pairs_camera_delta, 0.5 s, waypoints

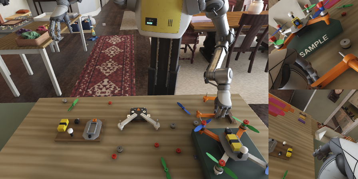R -387 -306 908, 3 80 59, -37 56 -74, 104, tips 9 -10 133, 25 112 135, 7 113 135, -11 113 131. L 477 146 945, -2 81 59, 5 -59 81, 7, tips 16 -38 134, 25 -61 135, 6 -60 136, -11 -43 68. Base. Camera 1532, -3 -80 -59

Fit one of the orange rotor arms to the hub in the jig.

R: position x=+0 y=+0 z=+0 rotation rx=+0.1 ry=+0.0 rz=+0.0 | L: position x=-4 y=-30 z=-22 grip=-7 thumb thumb_x=+2 thumb_y=-20 thumb_z=-8 index index_x=-2 index_y=+9 index_z=-4 middle middle_x=-1 middle_y=+12 middle_z=-6 ring ring_x=+0 ring_y=-1 ring_z=-5 | base forward=+0 left=+0 turn_left=+0.0
